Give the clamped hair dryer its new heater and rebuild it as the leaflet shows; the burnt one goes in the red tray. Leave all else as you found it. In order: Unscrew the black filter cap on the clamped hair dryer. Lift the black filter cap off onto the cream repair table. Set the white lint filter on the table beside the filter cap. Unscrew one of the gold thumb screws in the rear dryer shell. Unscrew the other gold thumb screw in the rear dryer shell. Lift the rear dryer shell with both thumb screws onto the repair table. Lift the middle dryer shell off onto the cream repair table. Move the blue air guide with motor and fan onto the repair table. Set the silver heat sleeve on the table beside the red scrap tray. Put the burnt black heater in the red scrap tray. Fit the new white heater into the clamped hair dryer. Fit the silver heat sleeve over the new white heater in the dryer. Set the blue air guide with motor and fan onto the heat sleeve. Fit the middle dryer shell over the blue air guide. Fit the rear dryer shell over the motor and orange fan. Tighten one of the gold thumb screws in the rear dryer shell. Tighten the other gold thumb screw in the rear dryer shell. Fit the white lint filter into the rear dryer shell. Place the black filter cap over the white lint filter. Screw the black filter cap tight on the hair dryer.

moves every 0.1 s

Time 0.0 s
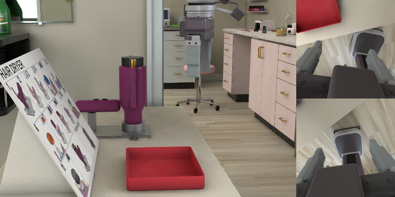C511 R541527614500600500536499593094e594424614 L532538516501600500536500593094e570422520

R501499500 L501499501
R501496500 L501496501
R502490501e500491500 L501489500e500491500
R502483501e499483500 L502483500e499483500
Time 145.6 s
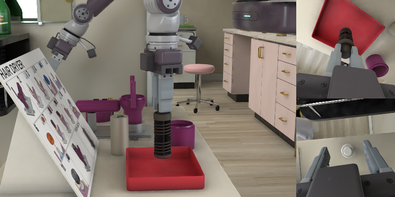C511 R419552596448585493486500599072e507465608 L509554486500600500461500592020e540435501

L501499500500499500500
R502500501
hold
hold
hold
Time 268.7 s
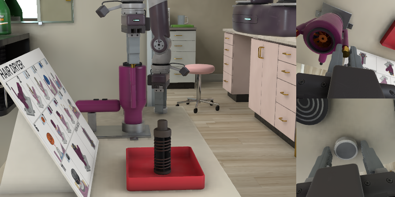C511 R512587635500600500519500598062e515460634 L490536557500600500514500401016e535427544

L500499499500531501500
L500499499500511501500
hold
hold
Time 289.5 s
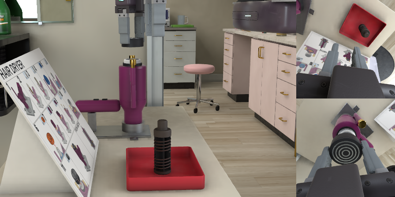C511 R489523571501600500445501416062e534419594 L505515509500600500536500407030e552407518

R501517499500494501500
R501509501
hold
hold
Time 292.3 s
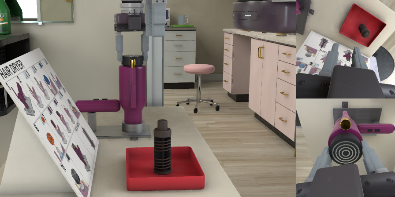C511 R489536571500600500401500486062e530426592 L505515509500600500536500407030e552407518

R501501500500553500500
R501501501500553500500
R501501501499553500500
R501501501499550500500
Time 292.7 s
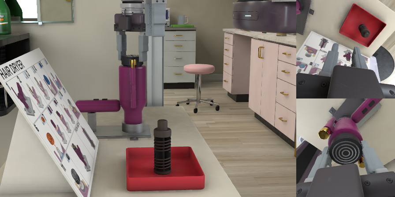C511 R489536571499600500422500562062e530426592 L505515509500600500536500407030e552407518

R501501501500531500500
hold
R501501501499502500500
hold
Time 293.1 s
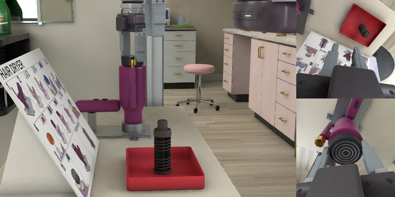C511 R489536571500600500441499581062e530426591 L505515509500600500536500407030e552407518

hold
R501501501500500500510
R501501501500500500508
hold
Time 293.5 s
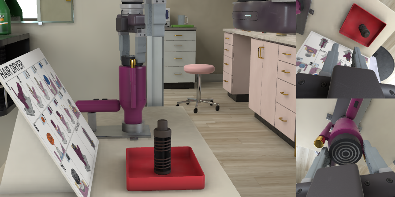C511 R489537571500600501441499581070e530427591 L505515509500600500536500407030e552407518

hold
R501499500499496500500
R501499500500478500500
R501499501500458500500
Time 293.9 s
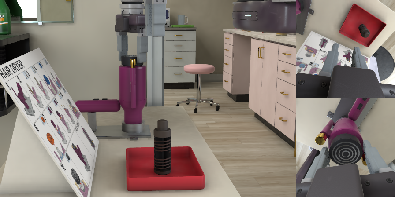C511 R489537571500600500424500565070e530427591 L505515509500600500536500407030e552407518

R501499501500449500500
R501499501500447500500
R501499500500447500500
R501499500500447501500
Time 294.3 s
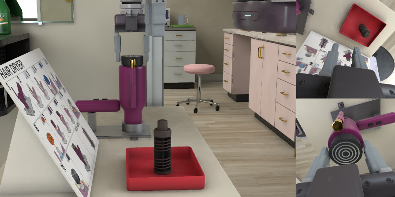C511 R489536571500600500401500490070e530427591 L505515509500600500536500407030e552407518

R501499501500448501500
R501499501500448500500
R501499501500447500500
R501499501500451501500
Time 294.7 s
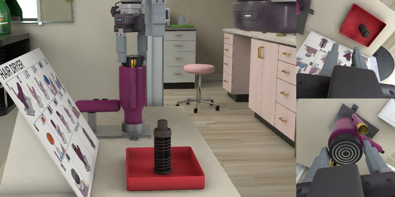C511 R489536571500600500438500421070e530427592 L505515509500600500536500407030e552407518

R501499500500470500500
hold
R501499501
hold
hold
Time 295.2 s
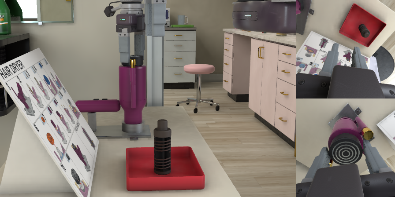C511 R489536571501600500452500412070e530427591 L505515509500600500536500407030e552407518

hold
R501499500500500501486
hold
hold
hold
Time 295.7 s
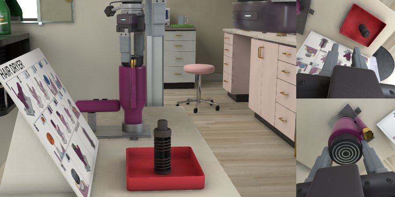C511 R489536571500600500452500412063e530426591 L505515509500600500536500407030e552407518

R501499501499512500500
R501499501499533500500
R501500501500548500490
R501500501500552500500
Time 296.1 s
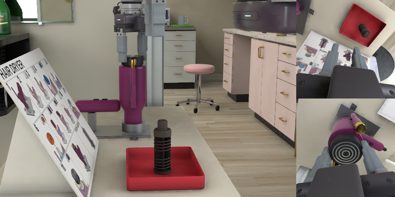C511 R489536571500600500426500433063e530426591 L505515509500600500536500407030e552407518

R501500501500552500500
R501500501500552500500
R501500501499553500500
R501500501499553500500
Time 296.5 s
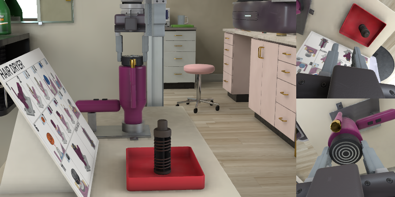C511 R489536571500600500401500517062e530427591 L505515509500600500536500407030e552407518

R501500501500553500500
R501500501500553499500
R501500501499540500500
R501499501500518500500
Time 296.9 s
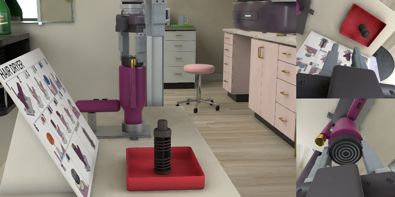C511 R489537571499600500438499579062e530427591 L505515509500600500536500407030e552407518

hold
hold
R501499501500500500510
R501499501500500500508
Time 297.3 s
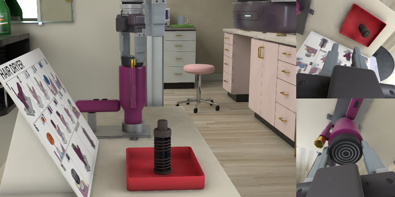C511 R489537571500600500441499581064e530427591 L505515509500600500536500407030e552407518

hold
hold
R501499500499496500500
R501499500500478500500
